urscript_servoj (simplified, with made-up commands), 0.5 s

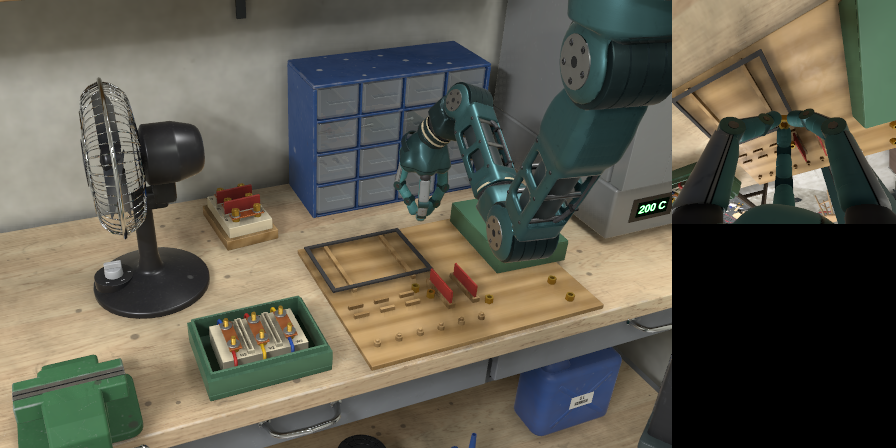R joints 42 19 101 27 -89 143, 441 -258 114, 0 0 -100, -100 -3 0, 10, tips 0 -13 152, 11 7 152, -12 7 152. Torso joints 824. Base. Camera -112 836 833, 48 -70 -53, -82 -57 2
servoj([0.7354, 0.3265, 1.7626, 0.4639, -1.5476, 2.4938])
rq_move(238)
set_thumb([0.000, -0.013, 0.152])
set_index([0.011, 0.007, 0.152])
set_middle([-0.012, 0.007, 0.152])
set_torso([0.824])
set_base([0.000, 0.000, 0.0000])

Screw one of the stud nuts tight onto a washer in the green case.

servoj([0.6705, 0.2990, 1.8110, 0.4965, -1.5872, 2.4569])
rq_move(255)
set_thumb([0.000, -0.007, 0.149])
set_index([0.004, 0.003, 0.148])
set_middle([-0.005, 0.003, 0.148])
